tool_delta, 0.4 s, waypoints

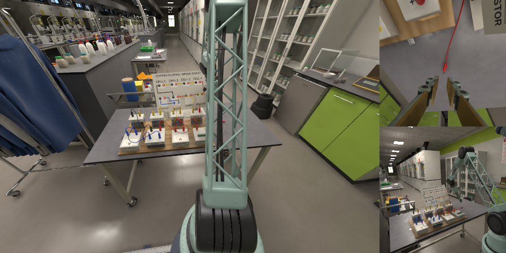R 258 521 854, 42 90 -12, 25 1 97, 26. Base. Camera 645, 0 63 78, 100 0 0

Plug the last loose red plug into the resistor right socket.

R527504577499491502500 B500500500
